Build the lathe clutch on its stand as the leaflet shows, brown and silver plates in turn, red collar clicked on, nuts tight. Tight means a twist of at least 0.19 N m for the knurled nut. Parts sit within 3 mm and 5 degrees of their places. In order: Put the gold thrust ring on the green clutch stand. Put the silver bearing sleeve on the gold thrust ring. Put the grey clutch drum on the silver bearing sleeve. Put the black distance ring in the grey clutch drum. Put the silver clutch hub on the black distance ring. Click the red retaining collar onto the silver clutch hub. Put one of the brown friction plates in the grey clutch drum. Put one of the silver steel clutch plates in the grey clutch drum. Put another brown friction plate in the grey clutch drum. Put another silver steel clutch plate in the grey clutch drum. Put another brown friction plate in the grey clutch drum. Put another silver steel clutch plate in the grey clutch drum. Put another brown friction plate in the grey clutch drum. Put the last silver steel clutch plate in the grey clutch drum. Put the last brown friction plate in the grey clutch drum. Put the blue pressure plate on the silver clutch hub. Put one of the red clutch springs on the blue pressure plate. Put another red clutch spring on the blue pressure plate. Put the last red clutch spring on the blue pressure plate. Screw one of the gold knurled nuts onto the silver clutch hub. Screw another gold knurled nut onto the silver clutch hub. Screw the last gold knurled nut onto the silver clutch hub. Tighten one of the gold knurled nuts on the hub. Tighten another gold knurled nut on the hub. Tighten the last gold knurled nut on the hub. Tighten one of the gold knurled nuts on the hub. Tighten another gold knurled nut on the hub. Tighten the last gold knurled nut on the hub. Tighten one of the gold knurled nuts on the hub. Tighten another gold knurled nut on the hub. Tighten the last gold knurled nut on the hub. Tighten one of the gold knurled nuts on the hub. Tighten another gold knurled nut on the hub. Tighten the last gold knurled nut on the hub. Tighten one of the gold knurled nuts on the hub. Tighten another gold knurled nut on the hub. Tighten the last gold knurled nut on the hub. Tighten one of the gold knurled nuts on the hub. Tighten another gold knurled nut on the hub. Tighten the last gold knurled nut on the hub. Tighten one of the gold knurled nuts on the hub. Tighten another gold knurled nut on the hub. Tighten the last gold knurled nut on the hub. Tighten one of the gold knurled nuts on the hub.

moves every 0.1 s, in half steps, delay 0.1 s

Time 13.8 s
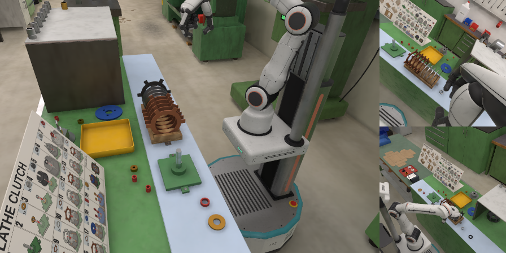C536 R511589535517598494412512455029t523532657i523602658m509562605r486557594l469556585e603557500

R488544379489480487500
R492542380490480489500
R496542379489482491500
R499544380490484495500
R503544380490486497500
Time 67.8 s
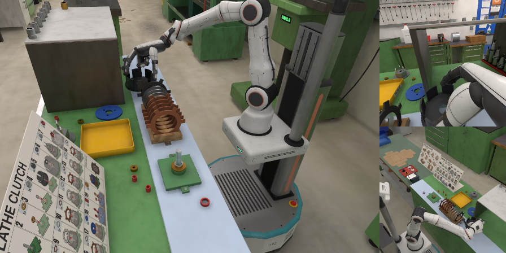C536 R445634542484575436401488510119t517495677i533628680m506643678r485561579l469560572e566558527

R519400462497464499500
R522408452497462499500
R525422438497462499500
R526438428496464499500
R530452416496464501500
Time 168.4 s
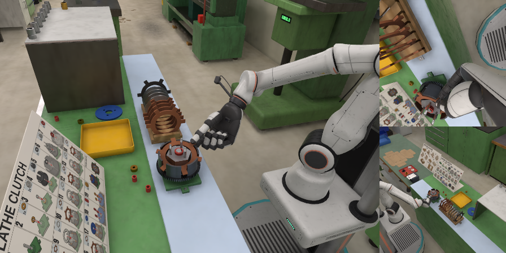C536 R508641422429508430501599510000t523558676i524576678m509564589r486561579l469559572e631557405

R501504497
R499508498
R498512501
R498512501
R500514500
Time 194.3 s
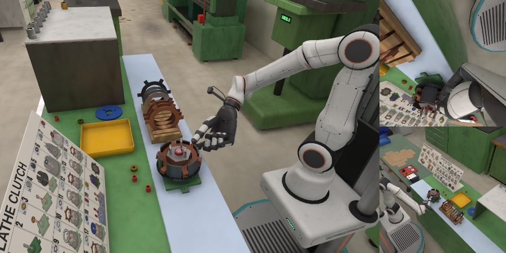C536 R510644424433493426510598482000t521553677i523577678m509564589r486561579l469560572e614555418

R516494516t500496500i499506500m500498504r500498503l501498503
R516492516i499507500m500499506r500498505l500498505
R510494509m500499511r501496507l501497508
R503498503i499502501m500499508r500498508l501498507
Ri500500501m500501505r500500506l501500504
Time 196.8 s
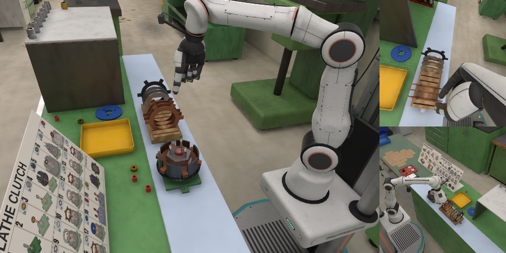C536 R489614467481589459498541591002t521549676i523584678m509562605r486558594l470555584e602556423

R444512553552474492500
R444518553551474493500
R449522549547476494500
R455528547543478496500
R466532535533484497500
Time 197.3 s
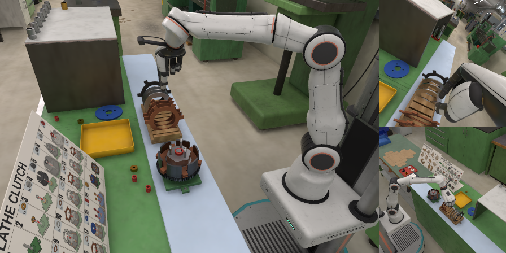C536 R475619485494600500477498597002t521549676i523584678m509562605r486558594l470555584e591558424

R478532522521490499500
R489530512513494502500
R498520505505498502500
R500510500
hold
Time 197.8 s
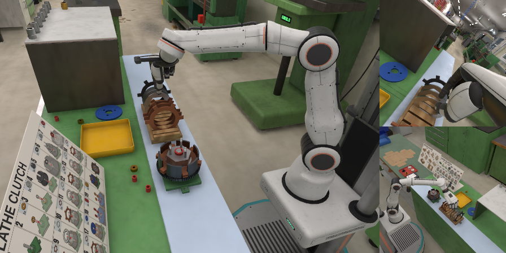C536 R471626490495599514471486594002t521549676i523584678m509562605r486558594l470555584e588559425

hold
hold
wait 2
R501504502
R501510504
R501516504501500497500
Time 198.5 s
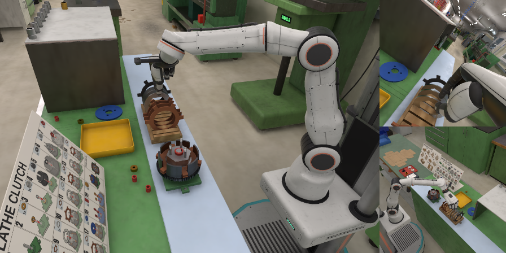C536 R471628490495599514471485594002t521549676i523584678m509562605r486558594l470555584e588559425

R501516502
R500516500
R503512501
R503508501
R503504501t500502500i500497500
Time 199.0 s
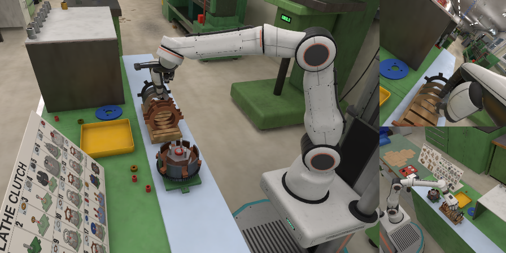C536 R471632491496599514470485594002t521549676i523584678m509562605r486558594l470555584e586560425

R501502502t500504500i500495500
R499498504t500504500i500494500
Rt500504500i501494500
Rt500504500i501494500
Rt500504500
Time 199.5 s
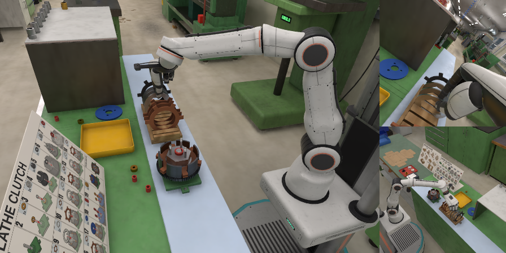C536 R470632492496599514470485594000t521554677i523577679m509562605r486558594l470555584e586560425

Rt500506498i501492497m500500499r500500499
Rt502519493i504479491m500500496r500500496l500501497
Rt503531486i506468484m500499495l501500496
Rt504533485i507466483m500500495r500500496l501501496
R502492499t504533485i506465483m500500495r500500496l501501496
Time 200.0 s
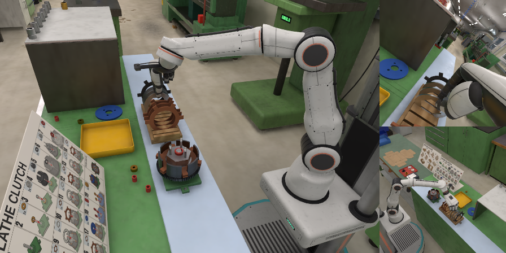C536 R470633492496599514471485594000t522556676i524575678m509562601r486557590l470556581e586560425

R502482499m500500496r499500496
R502468499m500500496r499501496l500501497
R502456499m500500496r500501496l500501497
R502436499
R502420499m500500496r500501496l500501497
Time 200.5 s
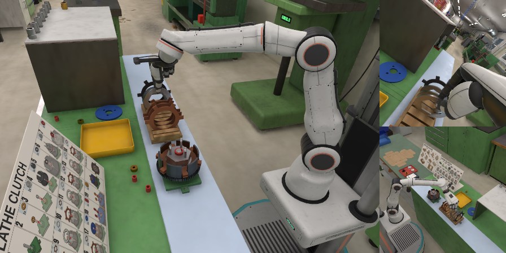C536 R470626492496599514470485594000t521556676i523574678m509562594r486558584l470558576e586560425

R502402499
R503396497498500501500m500501497r499501497l500501498
R509402490494504500500
R515416482487508498500m500502498r499502499l500501499
R523438469477512495500
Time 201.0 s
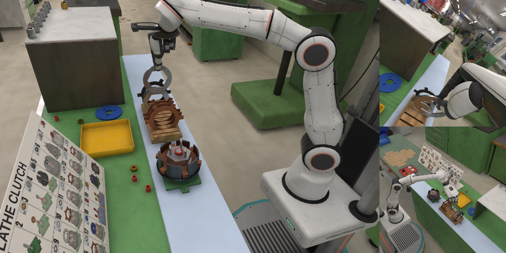C536 R472600490496599511473488595000t521556676i523574678m509563590r486559580l469559573e586560425

R533458455468518494500
R539476442459524493500
R545488436451526494500
R547504433447528495500
R547514433448528497500
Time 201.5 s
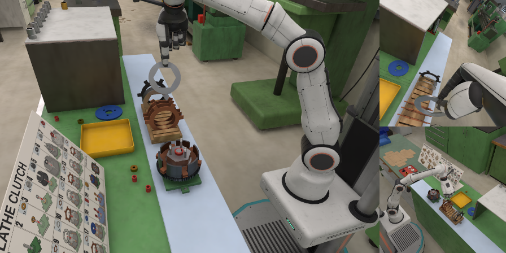C536 R481592474497597476492523597000t521556676i523574678m509564589r485560580l469560572e581562428

R546526431446528497500
R546534431445530500500
R545540434448530503500
R543544434451528506500
R541546435453528510500
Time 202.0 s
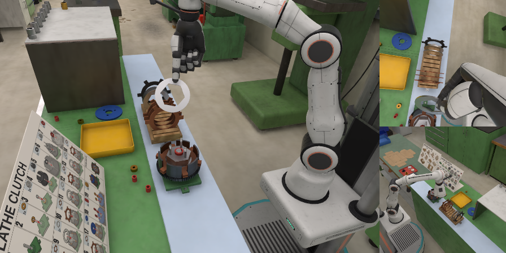C536 R492599452482575436514566573000t521556676i523574678m509564589r485560580l469560572e591558428

R541548435454530514500
R540552433455532516500
R540552433457532515500
R538556432457534515500
R537558434458536513500
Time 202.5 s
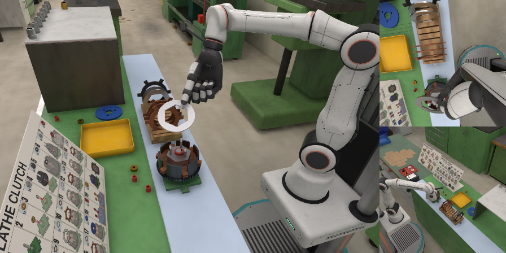C536 R500611433453538420517593534000t521556676i523574678m509564589r485560580l469560572e614555418

R534558440460532507500
R532560445463530502500
R522560459474522498500t507533485r500501499
R514558474485514494500
R507552489
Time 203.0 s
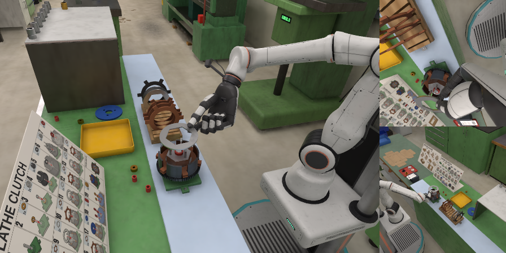C536 R506625419432510428515599499000t521556676i523574678m509564589r485561580l469560572e629556408

R503542497502502493500
R502528499
R502516499503500497500
R500508500
hold
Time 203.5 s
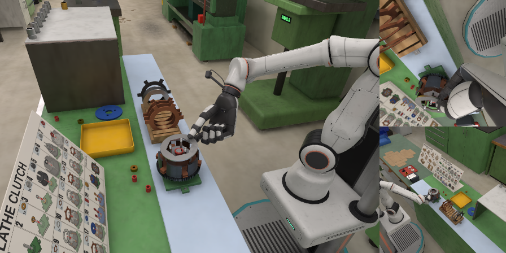C536 R506634418431513429519598499000t521556676i523574678m509564589r485561579l469560572e628556409

hold
hold
R499504503500496500500
R498508505502494499500
R495508504
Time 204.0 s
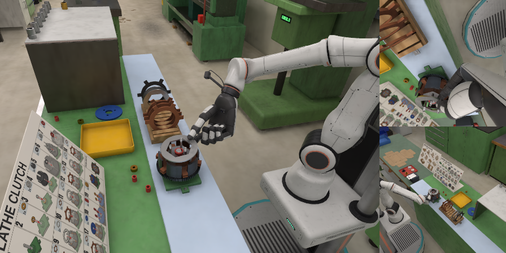C536 R506635419432514428520598500000t521556676i523574678m509564589r485561579l469560572e628556409

R498508501
R500508500
R500508500
R499506498
R501506497
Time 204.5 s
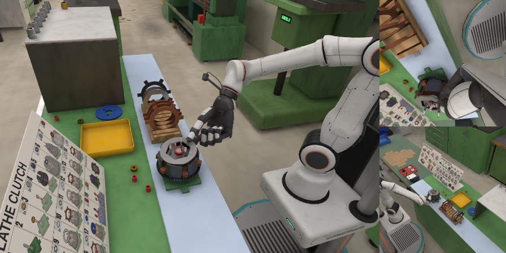C536 R505637419433514427520598501000t521556676i523574678m509564589r485561579l469560572e625555411

R501506497
R501508497
R503504501
R504500505
hold
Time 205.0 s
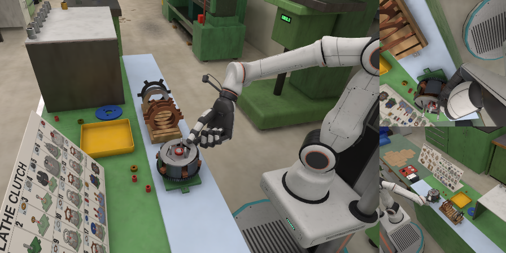C536 R505639419433514427520598501000t521556676i524574678m509564589r485561579l469560572e625555411

R503500501t508534485i507467484
R503500501503500497500
R503500501508500493500
R502502499513500489500
R500502500513500489500
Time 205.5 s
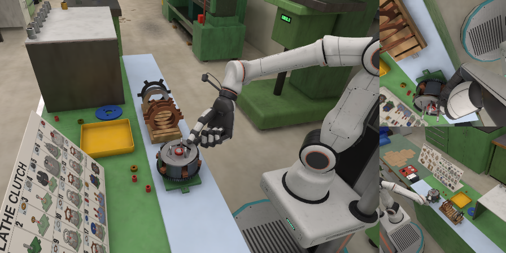C536 R506640419433520428524597505000t521556676i524574678m509564589r485561579l469560572e625555411

R500502500514500487500
R500502500516500486500
R500502500514500487500
R500504500513500489500
R500504500508500493500
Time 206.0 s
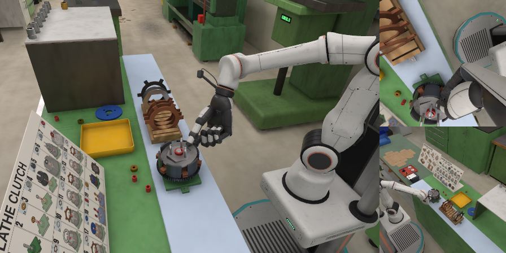C536 R506641419437538432535592518000t521556676i523574678m509564589r485561579l469560572e627555412

hold
hold
Rt506525490i505474488
R503498501t502509497i502491497
R503496501t500499500i500501500
R503496501
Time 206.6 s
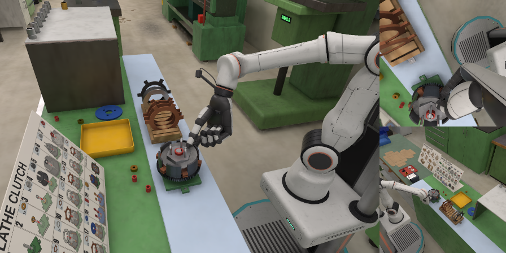C536 R506642419438540433537591520000t521556676i524575679m509564589r485561579l469560572e627555412

R503494503t500498500i499501500
Rt500498500i499502500
R506496506t500494500i499507499m500499502r500499502l500499502
R510496511t500496501i499507499m500500503l500500504
R513496513i499508499m500499507r500497508l501498505
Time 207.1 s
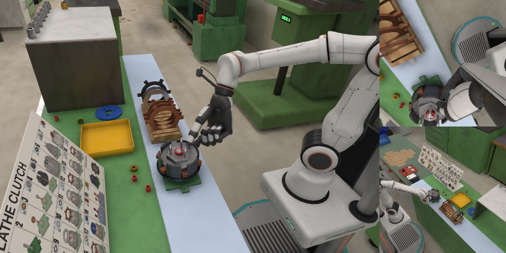C536 R506641420437540433537591520000t521551676i523579678m509564590r486560581l468559573e627556412

R515498512i499507500m499498511r500498505l502497508
R516496516r501496506l501498505
R515494518i499506502m500502505r500498505
R508494512i499501501m500500503l500500502
Ri500497501m500500503r500500503
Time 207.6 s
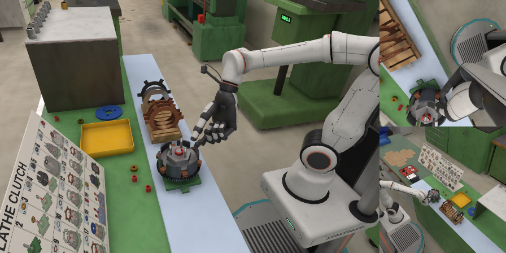C536 R510640424437540433537591520005t521550677i522588678m509563601r486556590l469557581e629556410

R500500500502498499500m500499503r500501502l501500502
Ri500497500r500501502l501499502
Rr500501502
R500498500m500500501
R504494505
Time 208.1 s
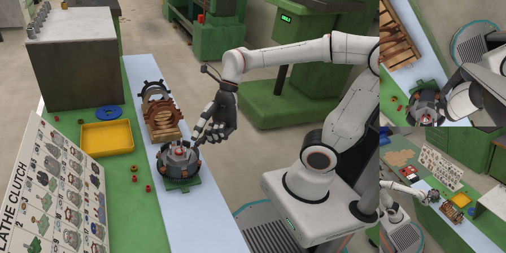C536 R510640424438541433537590521002t521549677i522584679m509562605r486557593l470556584e629556410

R506486513504498501500
R503476522514494504500
R500470530525490504500
R491464535538484506500
R481460538549478508500
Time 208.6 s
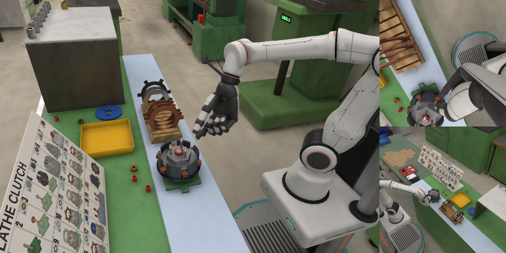C536 R511635430441549436533587535002t521549677i522584678m509562606r486557594l470556584e631556409

R477458538554476509500
R476460536554476509500
R476460536555478511500
R477462538555478511500
R477464538555476511500
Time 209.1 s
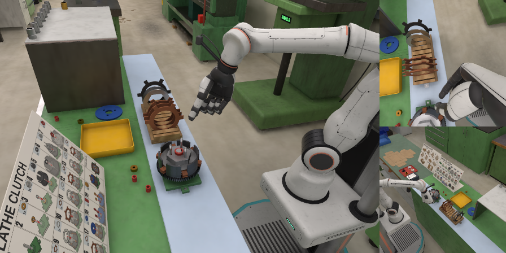C536 R506625442449573454514560579002t521549677i522584678m509562606r486557594l470556584e635557410

R477468538555476511500
R477472538555478511500
R476478540554478509500
R474490541553476507500
R475500538548478509500
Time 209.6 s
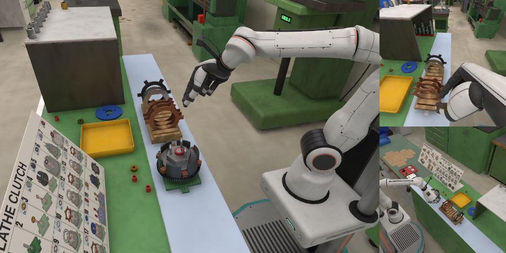C536 R500618455450585484489513599002t521549677i522584678m509562606r486557594l470556584e640558412

R476512529537484508500
R477522521525490506500
R481526511516494503500
R488520502
R494512500
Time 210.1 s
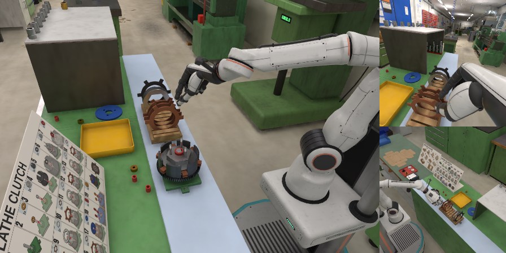C536 R494622462448586500477487596002t521549677i522584678m509562606r486557594l470556584e639558413

hold
hold
hold
R497504499
R493510498
R489516498
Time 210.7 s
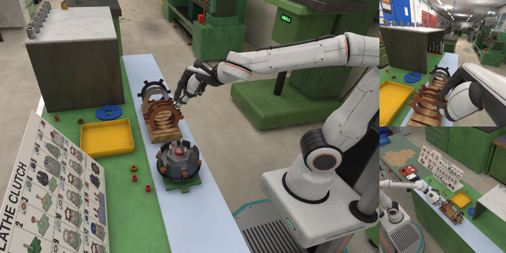C536 R493624462448585500478486597002t521549677i522584678m509562606r486557594l470556584e637557413

R489518499
R491514499
R494510500
R496508499
R498506501t500503500i500496500
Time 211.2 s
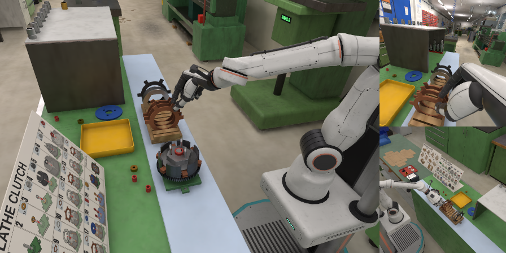C536 R490628462448585500478486597002t521549677i522584678m509562606r486557594l470556584e634557414

R499502503t501506500i501494500
R498498505t500506500i501494500
R499498504t500505500i501493500
Rt500505500
Rt500507498i501492497m500500499r500500499
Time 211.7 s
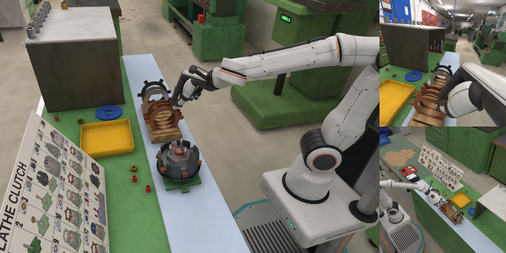C536 R490628462448585500478486597000t521555677i523578680m509562606r486557594l470556584e633556414

Rt502520492i504479491m500500496r500501496l500500497
Rt504533485i506469484m500499495r500500496l501500496
Rt504537483i506467482m500500495r500500496l501501496
R500496500t504536484i506464482m500500495r500500496l501501496
R500490500t504534485m500500496r500500496
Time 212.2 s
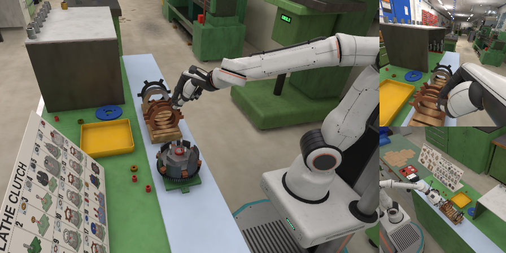C536 R490629462448585500478486597000t522558676i524576678m509562600r486557589l470556580e633556414

R500484500m500500496r500501496l500501497
R500470500498500501500m500500496r499501496l500501497
R502458499m500500496r499501496l500501497
R503450497492502501500m500500496r499501496l500501497
R504450492481506500500
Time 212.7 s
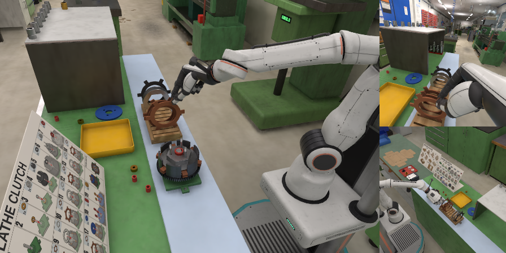C536 R490621462448585499478488597000t521558676i524576679m509562593r486558582l469558575e634557414

R507456489468510500500m500501497r500502498l500501498
R507468485456512501500
R507474478448514501500
R510480475443514501500m500501499r500502499
R512484475441512499500
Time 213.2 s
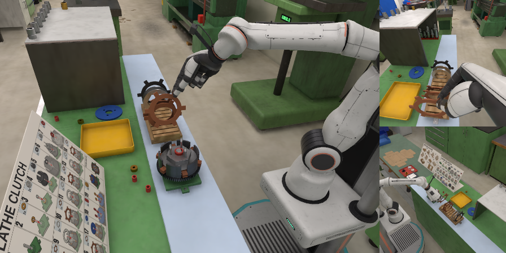C536 R491612456445579473489525596000t521558676i524576679m509563589r486560580l469559573e633557412

R510486475441512499500
R512490473441512499500
R514496472442512499500
R517502469441510499500
R521510463438510498500t507534485
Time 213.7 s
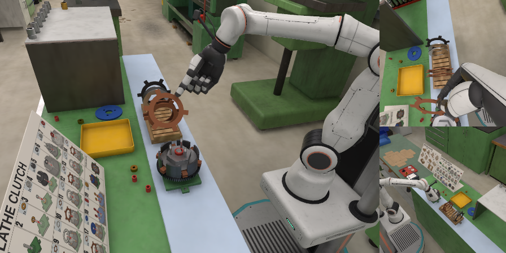C536 R494608446440555442500572569000t520558676i524576678m509564589r486561579l469559572e629556410

R527522457439510496500
R531534449439508494500
R536546445440506493500
R541558441440506493500
R540566444446506491500
